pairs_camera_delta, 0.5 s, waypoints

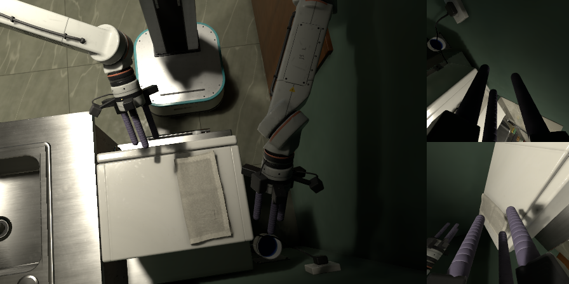R -177 -5 891, 26 89 37, -92 10 39, 48. L 131 184 801, -4 90 44, -2 43 -90, 48. Camera 2038, 1 -24 -97

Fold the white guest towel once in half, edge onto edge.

R: position x=+0 y=+2 z=+1 rotation rx=+0.0 ry=-0.2 rz=+0.3 | L: position x=+2 y=+1 z=+1 rotation rx=+0.1 ry=+0.1 rz=-0.1
